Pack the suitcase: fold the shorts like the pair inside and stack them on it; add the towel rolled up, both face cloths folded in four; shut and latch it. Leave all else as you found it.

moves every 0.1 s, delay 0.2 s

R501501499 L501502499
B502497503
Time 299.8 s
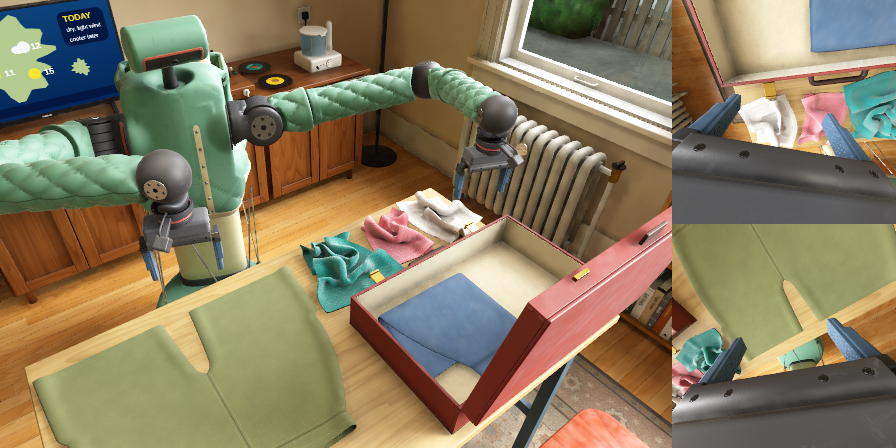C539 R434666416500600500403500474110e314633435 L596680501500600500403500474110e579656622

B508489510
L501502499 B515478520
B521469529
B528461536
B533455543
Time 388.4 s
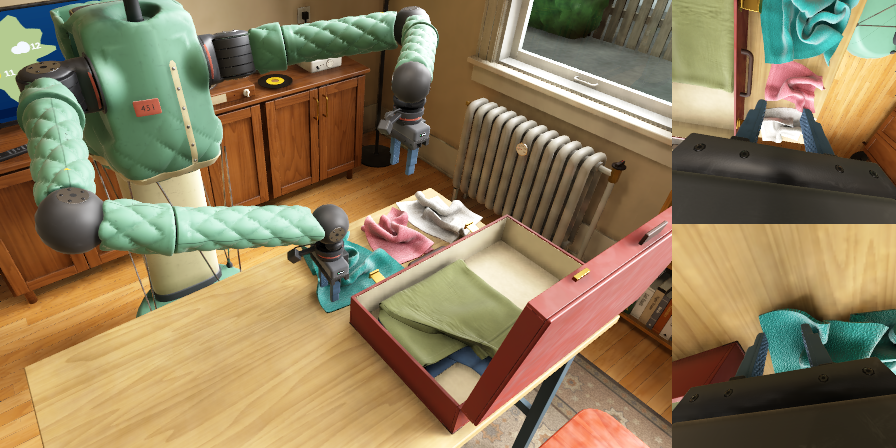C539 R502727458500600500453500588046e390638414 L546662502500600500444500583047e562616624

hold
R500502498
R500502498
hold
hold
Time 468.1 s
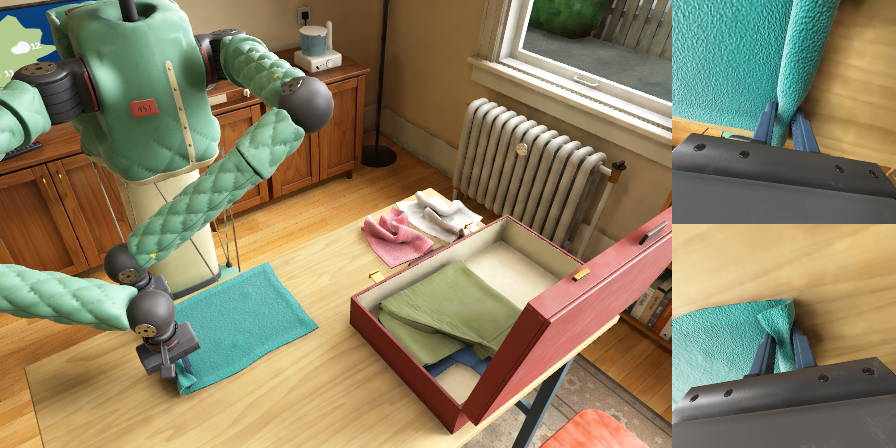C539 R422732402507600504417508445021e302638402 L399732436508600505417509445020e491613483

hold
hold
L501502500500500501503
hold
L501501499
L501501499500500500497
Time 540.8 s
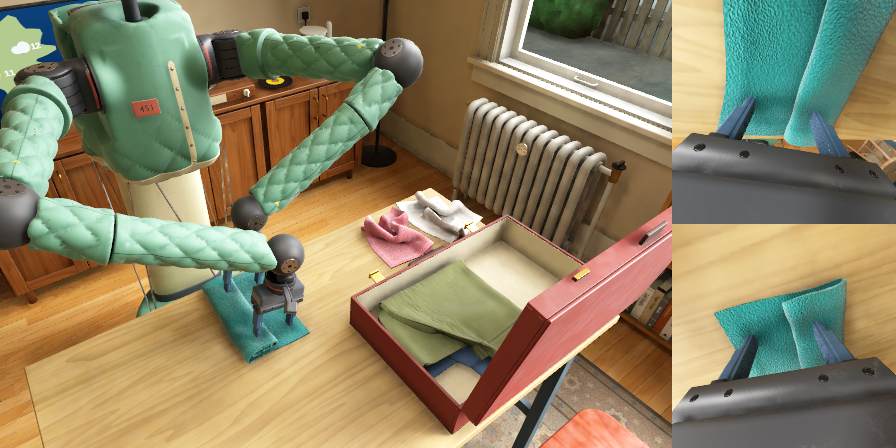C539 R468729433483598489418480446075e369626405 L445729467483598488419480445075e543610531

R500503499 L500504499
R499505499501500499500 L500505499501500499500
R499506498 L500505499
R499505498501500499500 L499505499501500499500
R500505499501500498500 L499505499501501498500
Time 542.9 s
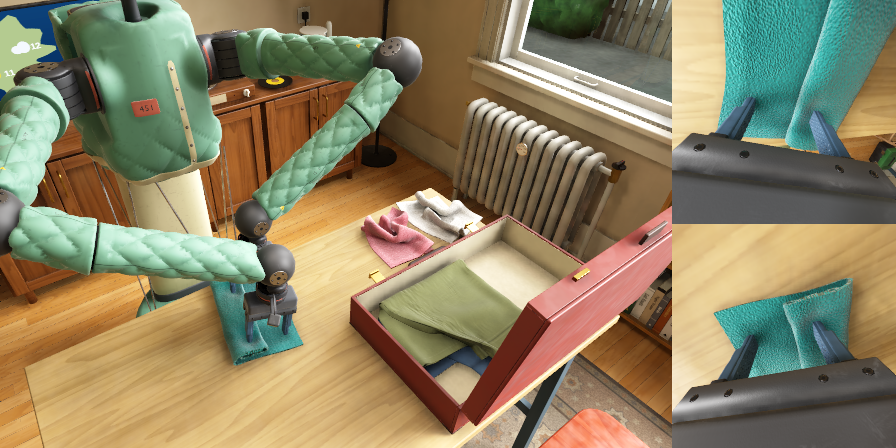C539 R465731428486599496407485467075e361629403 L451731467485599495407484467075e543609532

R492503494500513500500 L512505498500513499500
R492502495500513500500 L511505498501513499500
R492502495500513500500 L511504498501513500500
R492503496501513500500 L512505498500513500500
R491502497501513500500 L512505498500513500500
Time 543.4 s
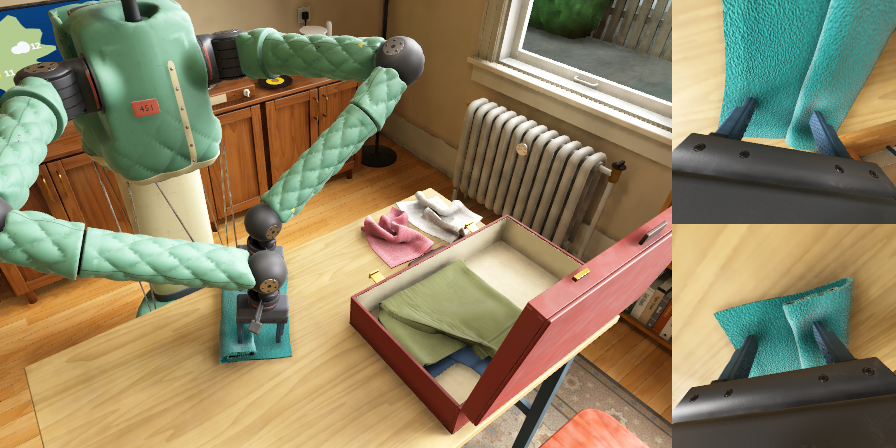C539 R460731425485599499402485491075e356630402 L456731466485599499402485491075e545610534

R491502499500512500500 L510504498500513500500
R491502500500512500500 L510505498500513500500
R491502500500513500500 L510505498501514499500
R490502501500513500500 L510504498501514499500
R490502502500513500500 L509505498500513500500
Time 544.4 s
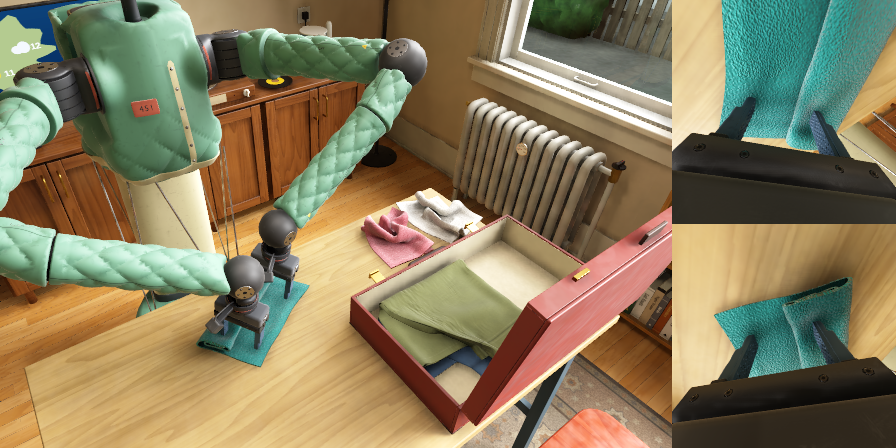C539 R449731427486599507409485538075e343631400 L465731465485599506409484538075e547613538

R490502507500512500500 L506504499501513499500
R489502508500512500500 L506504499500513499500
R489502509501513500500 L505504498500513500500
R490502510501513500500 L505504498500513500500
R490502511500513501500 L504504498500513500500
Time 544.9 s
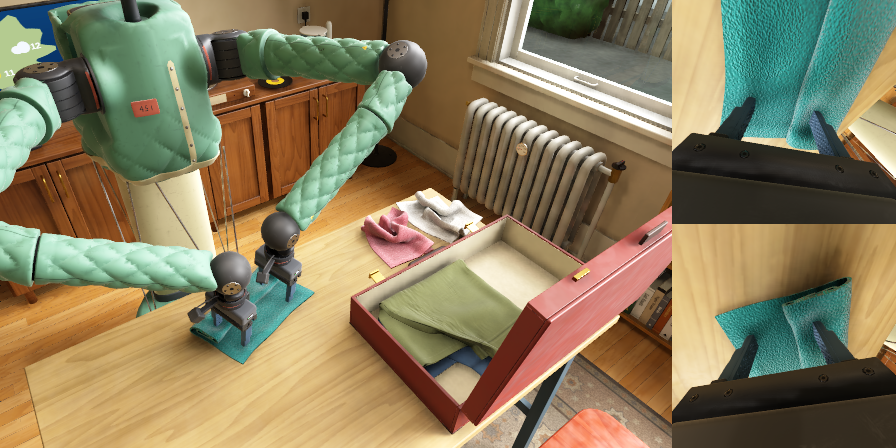C539 R443730431488599510421485559075e336632399 L468731464488599509421485559075e547614537

R490502511500513501500 L504504498500514500500
R490502511500512500500 L503504498500513500500
R490503511500512500500 L502504499500513500500
R493503510501510500500 L502504499500511500500
R495503507501507500500 L502504499501508500500
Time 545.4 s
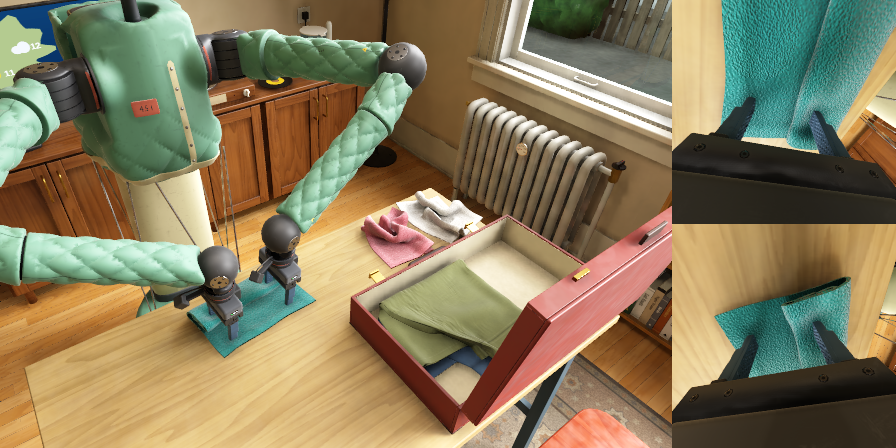C539 R437730438491599512437485576075e330632399 L469731464490599512437484576075e546615536

R498503504500504500500
L502504500500501500500
R501502500
hold
hold
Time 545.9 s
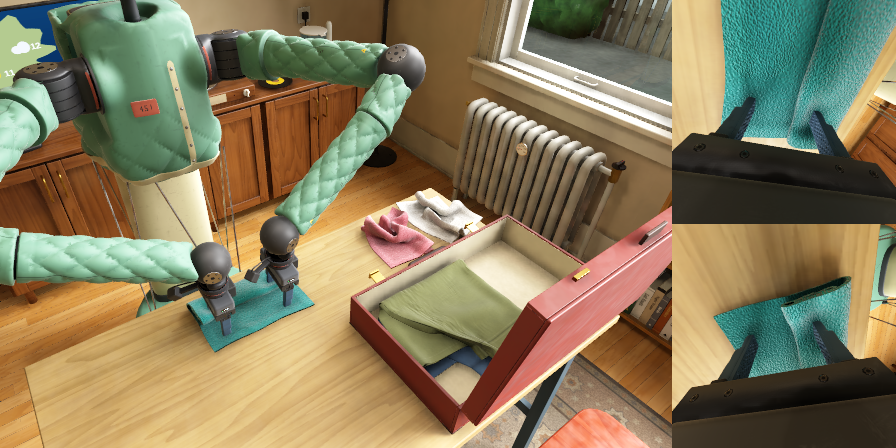C539 R435731440492599514445484582075e329633399 L469731463491599513445484582075e546615536

R501499499e498493500 L502501500e500492501
R501494499e498488500 L502496500e500487501
R501489500e498483500 L501490500e500482501
R500484500e498479500 L501484500e501479502
R501478499e497475500 L501478499e501474503
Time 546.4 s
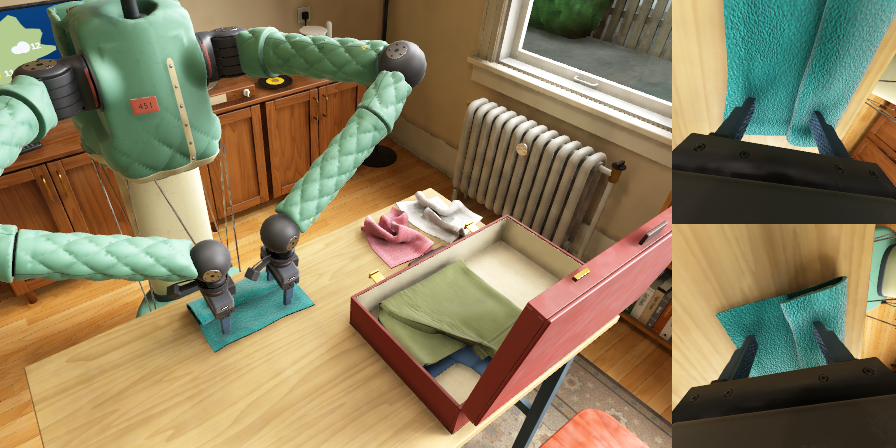C539 R435728440492599514445484582075e329629399 L469728464491599513445484582075e546611535

R501475499e496474500 L501475500e501472504
R501480500e497477500 L500480500e501476503
R501480499e497477500 L501481499e501476502
R501481499e498476500 L501481499e501475502
R501480499e498475500 L501479499e501474502
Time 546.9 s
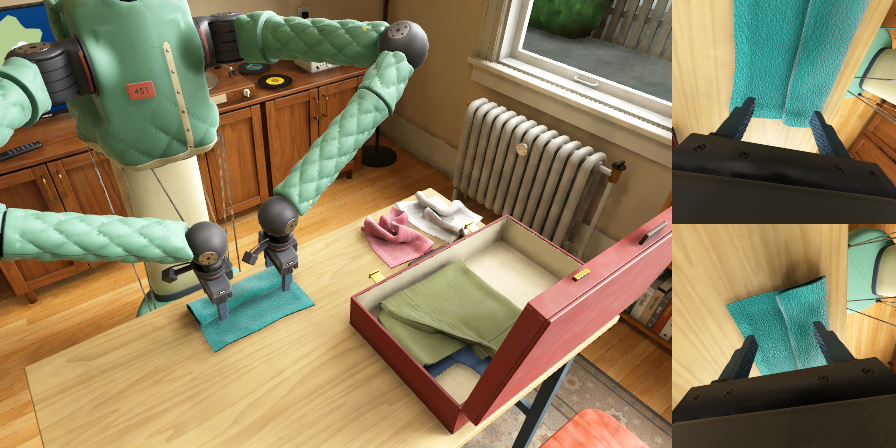C539 R435715441492599513445484582075e328618399 L469715464491599513445484582075e546599536

R500480500e498475500 L501479500e501474502
R501479500e497475500 L501479499e500473502
R501483499e498479500 L501484499e500478501
R501482499e497478500 L501482499e501477502
R501480499e497475500 L501480499e501474502
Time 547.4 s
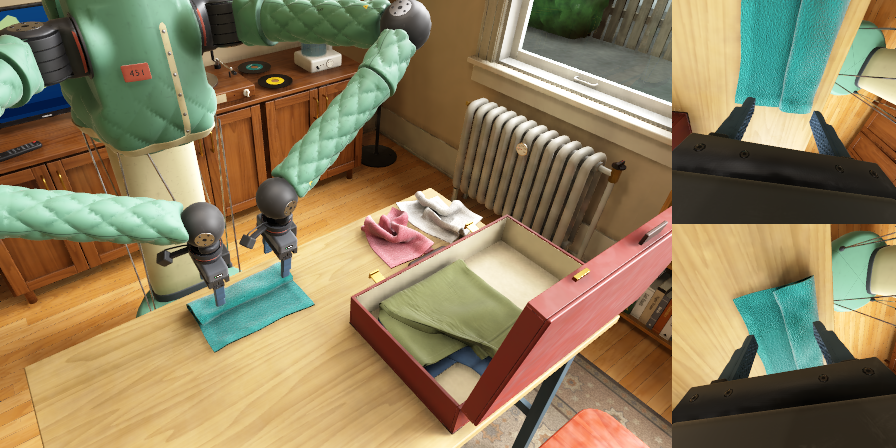C539 R435703441492599513445484582075e329606399 L469704464492599513445484582075e546588536

R501480500e498475500 L501480500e501474502
R501480500e498475500 L501480500e501474502
R501480499e498475500 L501480499e501474502
R501479499e497475500 L501479499e501474502
R501478499e497474500 L501479499e501473502
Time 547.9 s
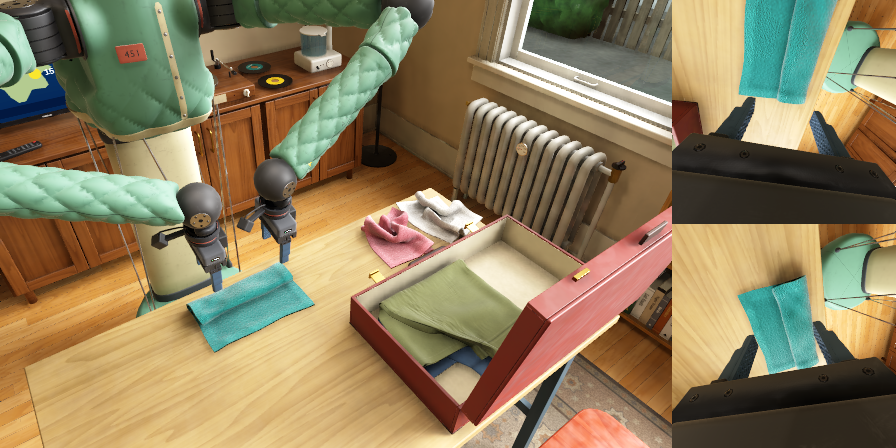C539 R435691441492599513445484582075e329594399 L469692464492599513445484582075e546576536

R500481499e498476500 L501481499e500475501
R501485499e498478500 L501485499e500477500
R501492499e499484500 L501492500e500483501
R501497499 L501497499
L501500499
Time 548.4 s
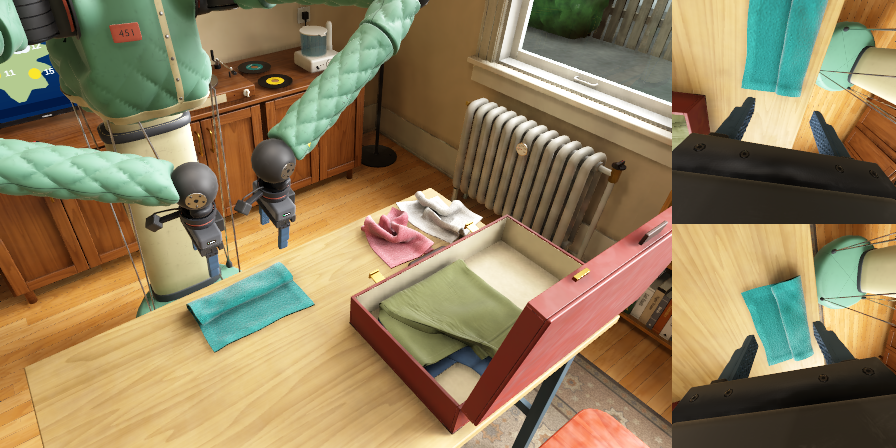C539 R435681440492599513445484582075e329583399 L469682464492599513445484582075e546565535

hold
hold
hold
hold
B504500500
B510499500
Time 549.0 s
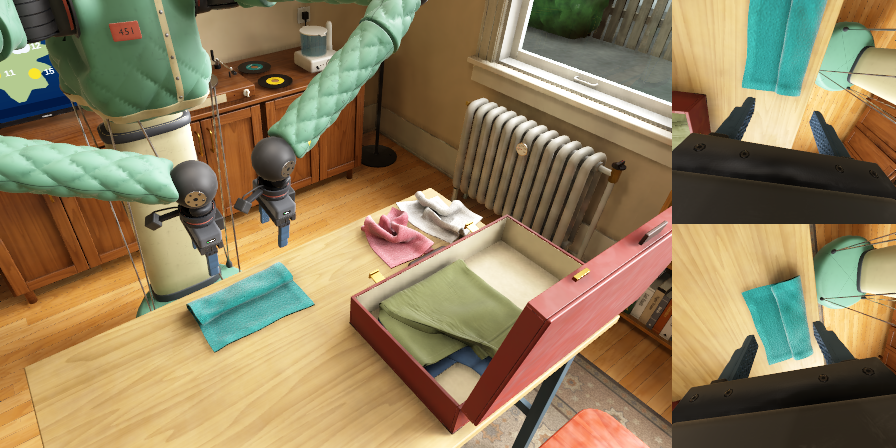C539 R435681440492599514445484582075e329583399 L469681464491599513445484582075e546565535

B515499500
B520499500
B524499499
B526499499
B528499500
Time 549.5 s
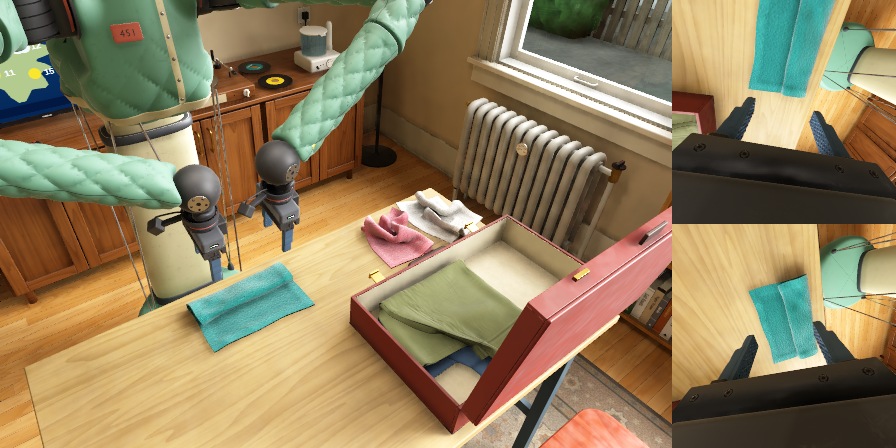C539 R439681434492599513445484582075e333583391 L473681457491599513445484582075e550565527

B527499500
B524499500
B521499500
B516499500
B511499500
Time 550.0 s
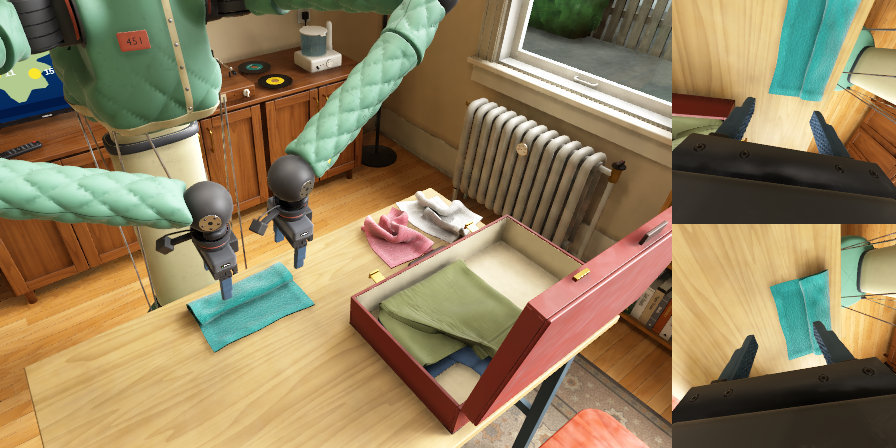C539 R446681422492599514445484582075e340583380 L480682445491599513445484582075e558565516

B505499500
hold
hold
hold
hold
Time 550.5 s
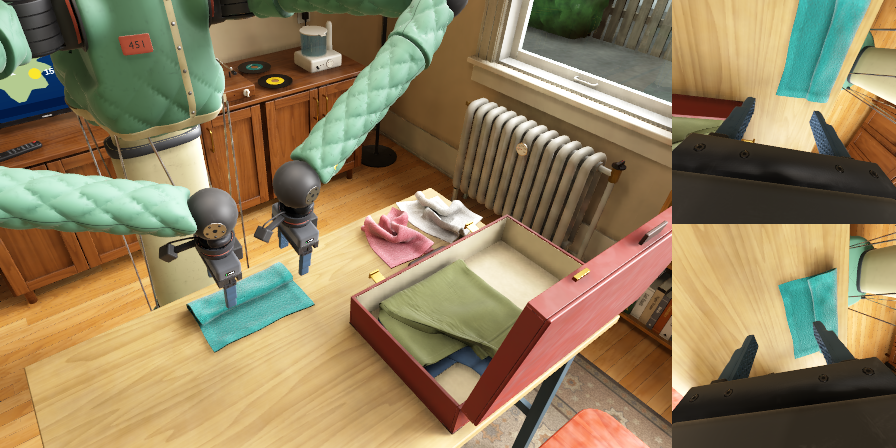C539 R448681419492599513445484582075e341583377 L482681442492599513445484582075e559564514

hold
R500504499501500497497
R498506500502501493500
R496508501504501489500
R495509502505501486494
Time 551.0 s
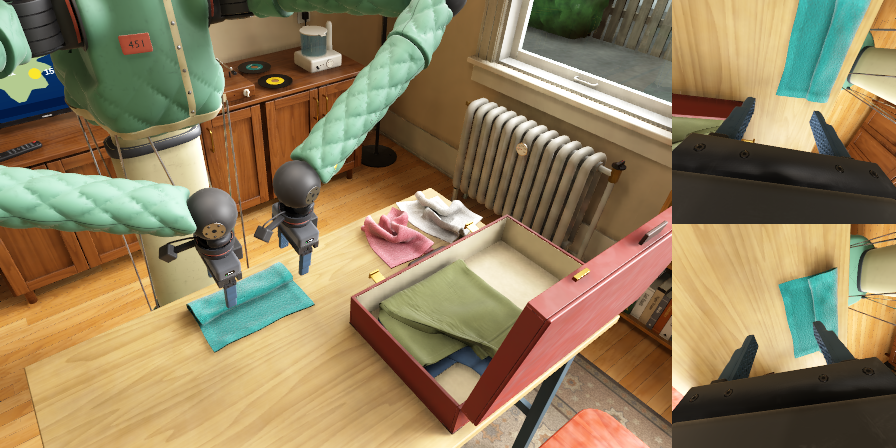C539 R448682419495599514445485582073e338584377 L482682441491599513445484582075e559565513

R495510502505501485500
R495511502505501485497
R496511501505501485500
R496511501505502485496
R496510502505502485500e460512509
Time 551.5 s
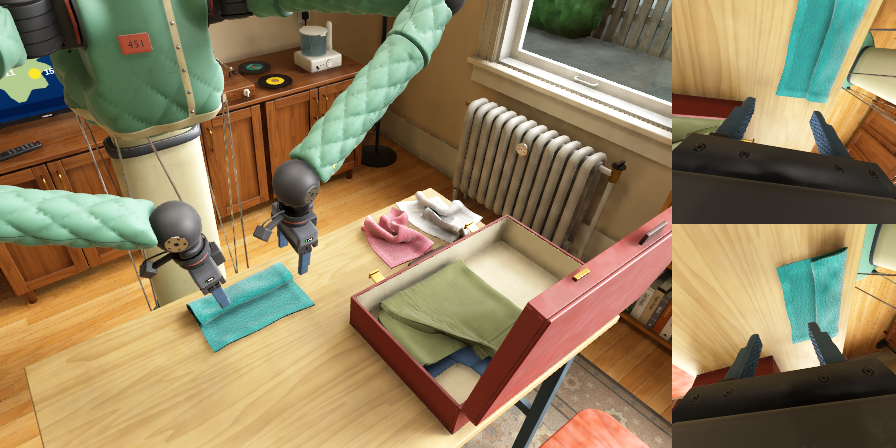C539 R444686420521595522443493582063e318593380 L482681442492599513445484582075e559565514

R495510503506501485497e461511510
R495510503507500485500
R494509503509500486497
R494509503509500487500
R494509503509501487497
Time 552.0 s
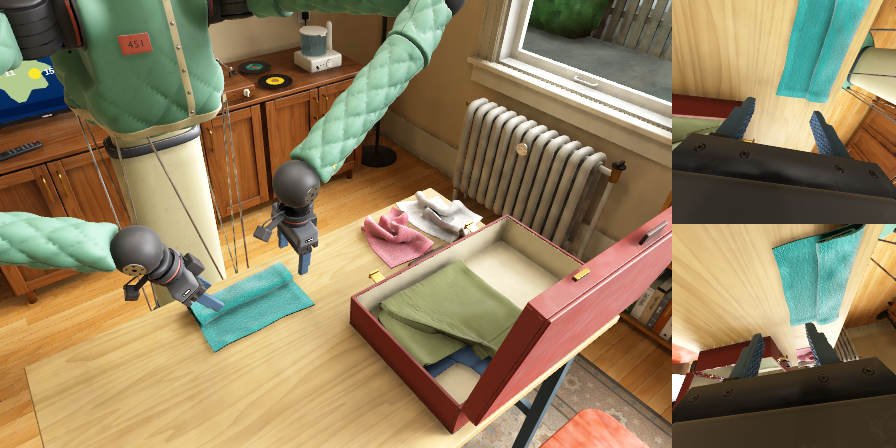C539 R441691422547583532444500583053e300602385 L482681442492599513445484582075e559565514

R494509503509501487500
R493509503510500486496
R493509503509500486500
R493509503509500487500
R495507503507500490500
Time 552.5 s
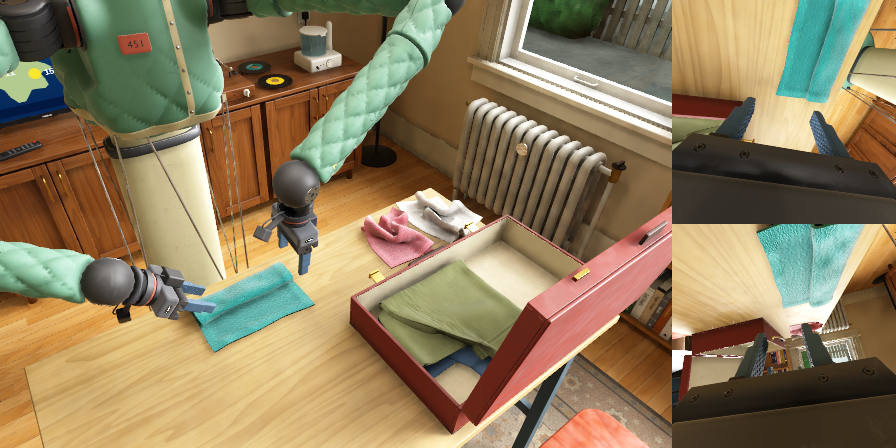C539 R437694424565562544444500583046e286615394 L482681442492599513445484582075e559565514

R497505501505500493500
R499504500503500496500
R501503500
hold
hold
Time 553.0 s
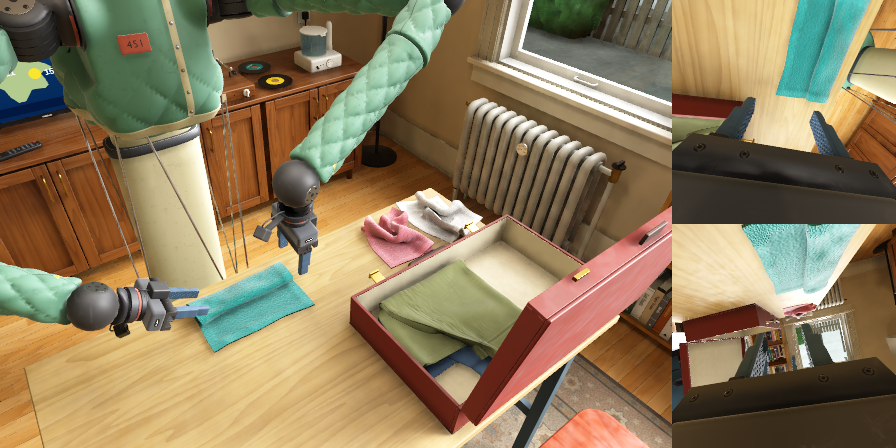C539 R434697424573547549444500583046e280624399 L482681442492599513445484582075e559565514

hold
hold
R501501500
R502501501
hold
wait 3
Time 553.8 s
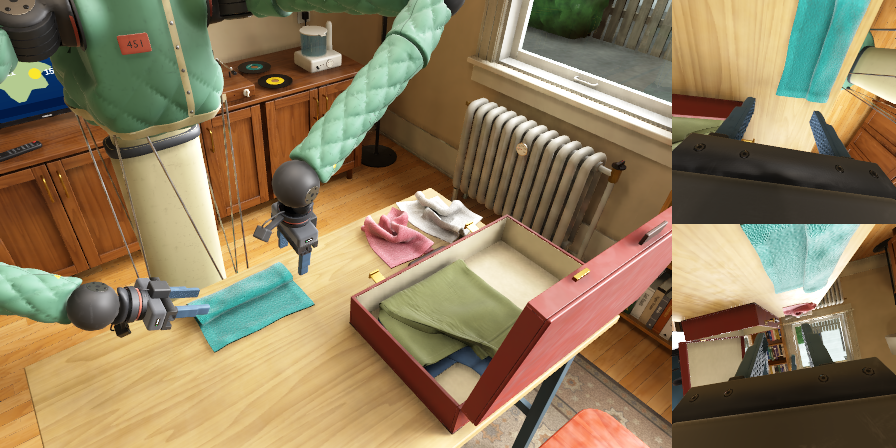C539 R434696425573547549444500583046e280624399 L482681442492599513445484582075e559565514

L502503498499501500500
L504504496497503501500
L505506493494505501500
L507508490492507501500
L508510487490509501500
L510511485488511501500
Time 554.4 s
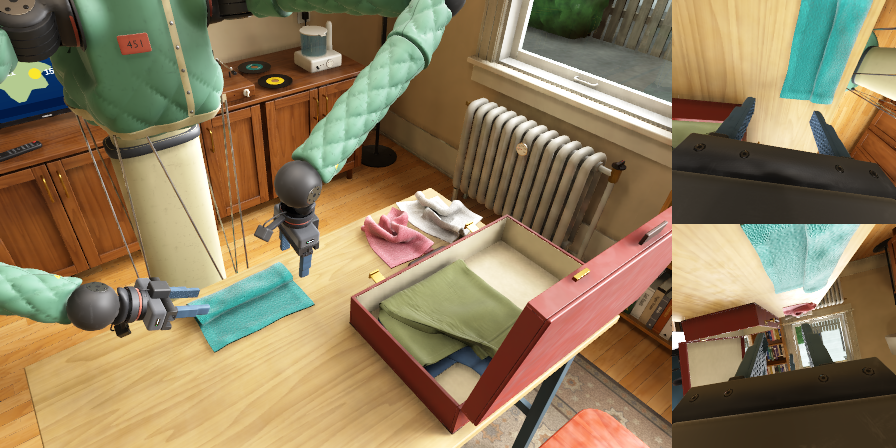C539 R434696425573547549444500583046e280624399 L483683439491599508450489586075e560567515

L511510483485513500500
L511509481483515500500e509509517
L511509480482517499500e510512519
L512509480480519498500e510514521
L512507480479521497500e511514524
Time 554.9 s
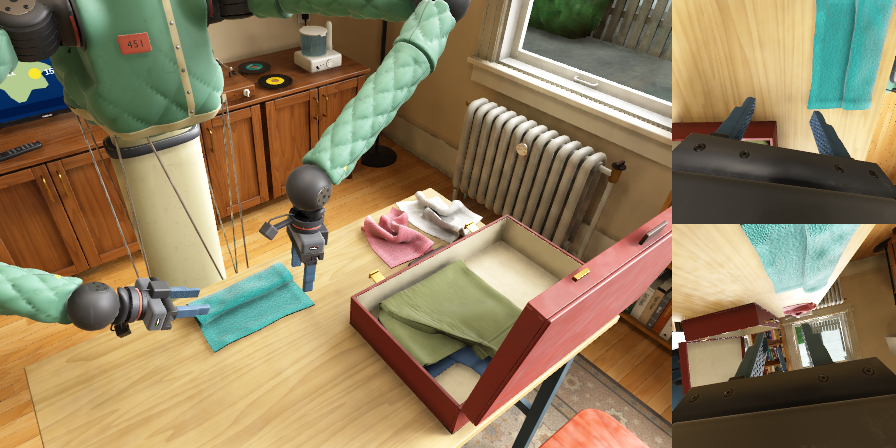C539 R434696425573547549444500583046e280624399 L488687430490598484472513595075e564573522

Re494497502 L510504482478523496500e511514525
Re494494501 L509501484477524494500e511514527
Re494495501 L508501487476526493500e511517530
L506499490476527491500e511517532
L505498494476527490500e510519533
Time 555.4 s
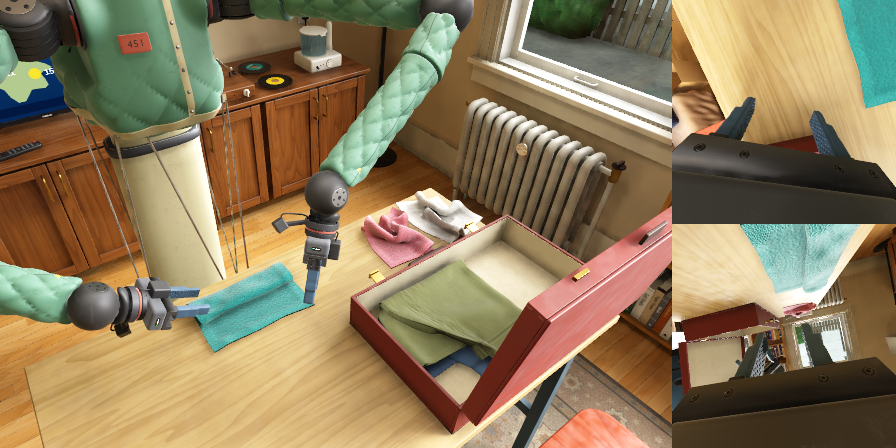C539 R434696425573547549444500583046e280624399 L493689421483586452515551585075e569581533

L502497499476528489500
L501498505476528487500
L499498510476528486500
L497500515477528486500
L496501520478528485500
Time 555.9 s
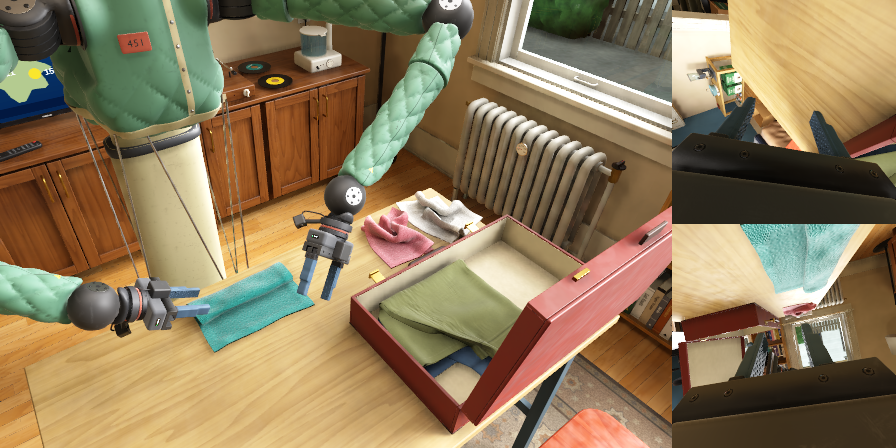C539 R434696425573547549444500583046e280624399 L494687420468564431562570536075e573590548

L496503524479527485500
L495505527480526485500
L495507528482524486500
L495509530483524486500
L496510531484523487500
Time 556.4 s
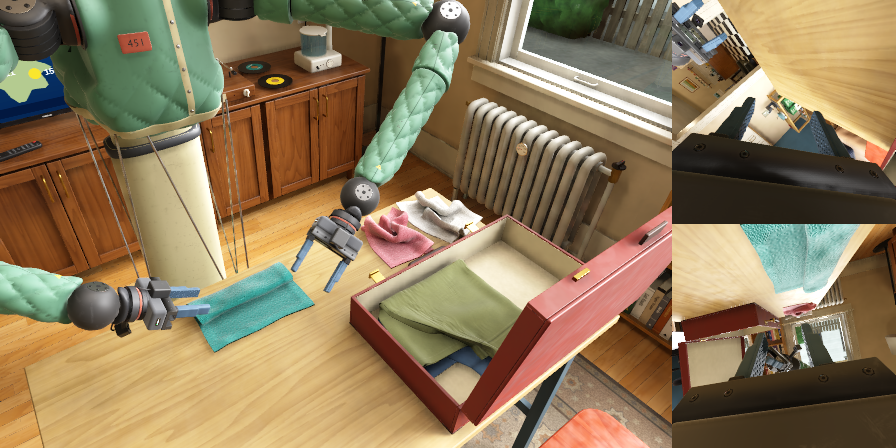C539 R435696425573547549444500583046e280624399 L491687433447548430582549472075e575598563

L496511531486521488500e501507528
L497512529488518489500e501505527
L498512527490517490500e500504523
L499511524491515492500e500501519
L499511521493512493500e500500517
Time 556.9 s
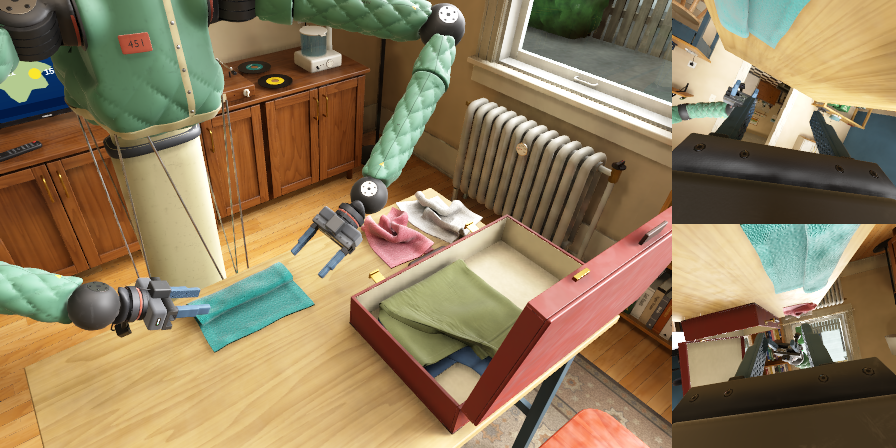C539 R435696425573547549444500583046e280624399 L488692450432545442571517431075e575602575

L500509517495510494500e500499515
L500507513496508496500
L501505507498505498500
L501504503
L501502500500501499500
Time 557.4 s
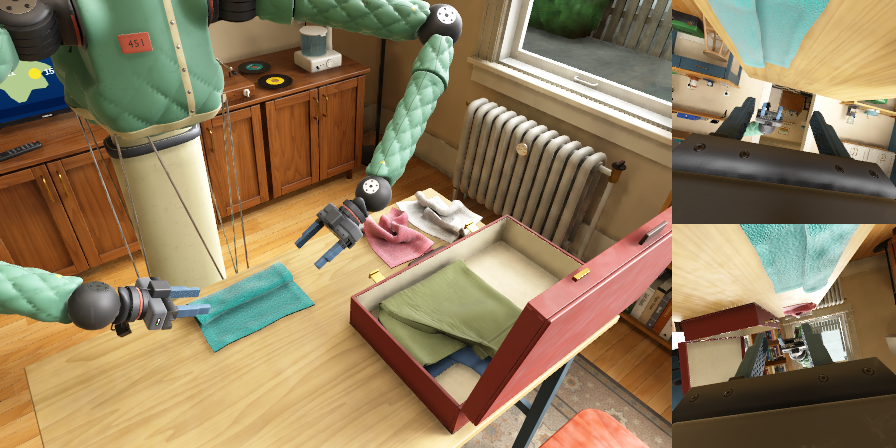C539 R435696425573547549444500583046e280624399 L488696460427546450557501418075e575604580

hold
L500502499500500500500
hold
R501504500 L500504499500500500497
R502508501 L499507498
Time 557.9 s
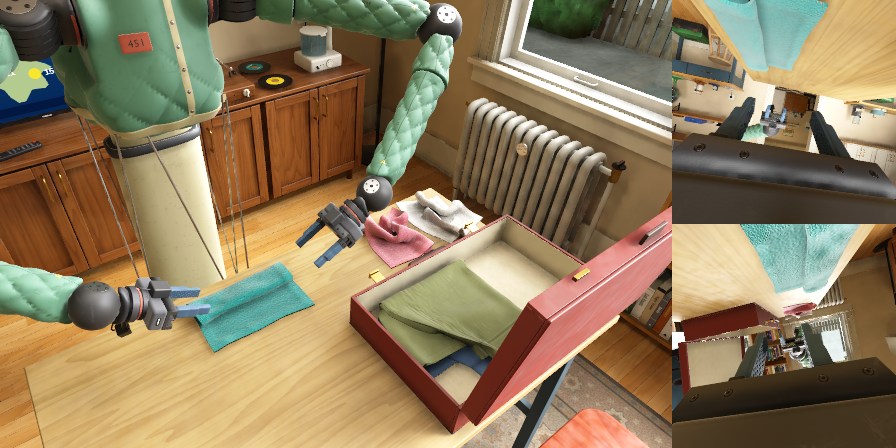C539 R435696425573547549444500583046e281624399 L488696461427547451555500417075e575604580

R503513502 L496513497
R504518504 L494519496501500500493
R505521505 L493522495501500500486
R505522505e503504500 L493522495
R504523505499500501500e504504500 L493522496500499500493
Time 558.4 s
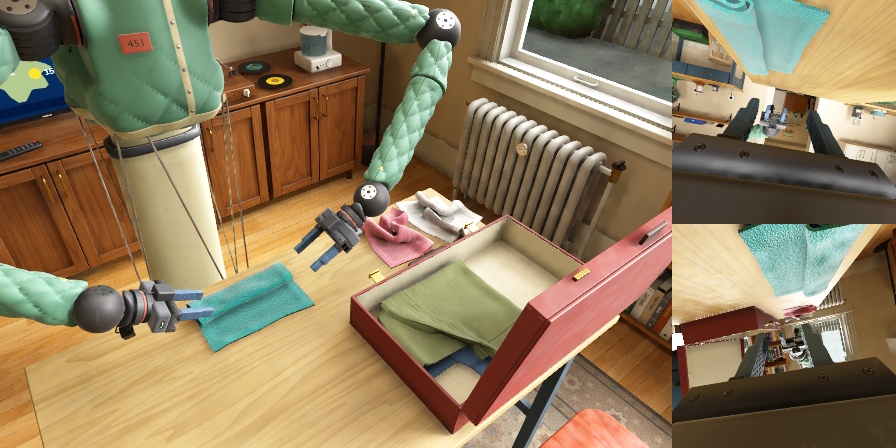C539 R436702427573547549444500583046e283628400 L486702460427547452555500417058e574609576

R504523503e503506501 L494523497
R505523503e503508502 L494523497500500499494
R505522503e503508502 L495522496
R505523503 L495523495
R505524503 L495524496
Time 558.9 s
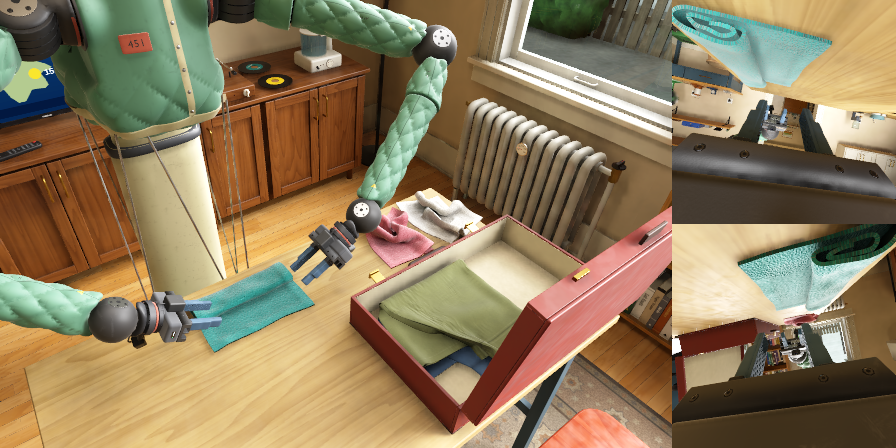C539 R438714430573548549444500583046e288634400 L482714458427548451555500417045e572617572

R505523502 L496524496
R504523502 L496523497
R505522502 L497522497
R503518501 L498517498
R502511500 L499511498
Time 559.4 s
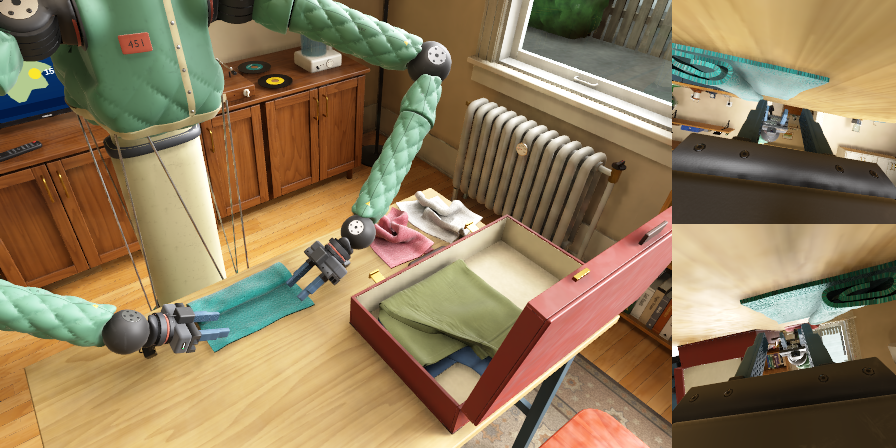C539 R441726431573548549444500583046e292643403 L479726456427548451556500417045e569627569

R501506500 L500506499
Le502494501
L501502499
hold
hold
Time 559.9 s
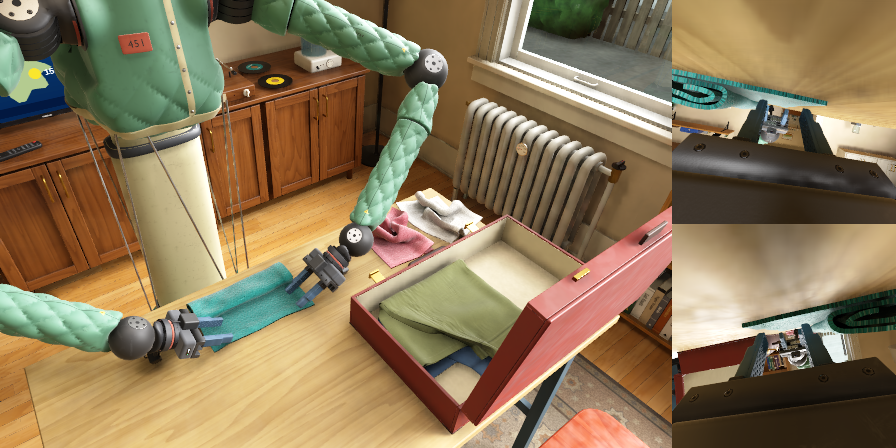C539 R441729432573548549444500583046e293644403 L478729456427548451556500417045e568628568

hold
hold
L501502500
hold
hold
L501501499
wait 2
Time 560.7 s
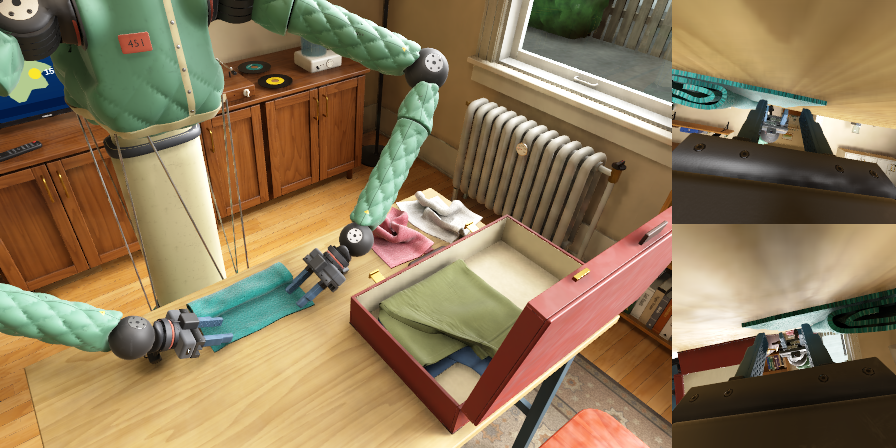C539 R441729432573548549444500583046e293644403 L479729456427548451556500417045e568628568

R500503500 L500503500
L500504501
R500504500 L500504501
R500504500 L500504500
R500504499 L500504499
R501504499 L501504499
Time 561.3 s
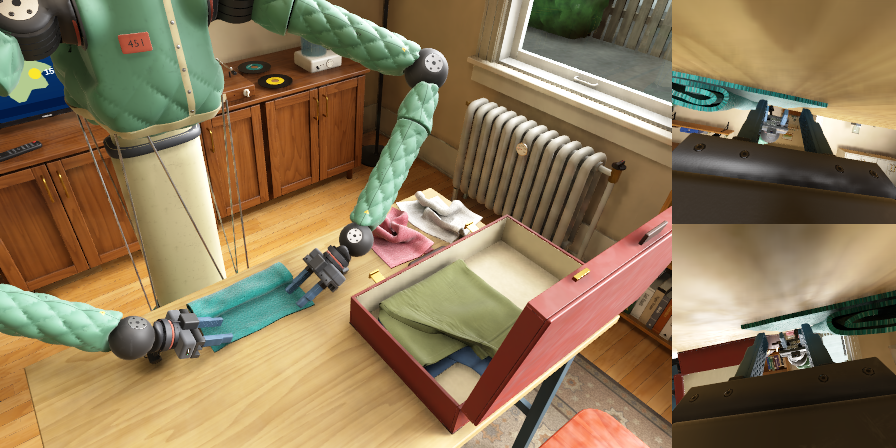C539 R441730432573548549444500583046e293645404 L478730457427548451556500417045e568629568

R501504499 L501504499
R501504499500500500497 L501504499
R500504499 L501504499
R500504499500500500490 L501505499501500500492
R501504499500500500490
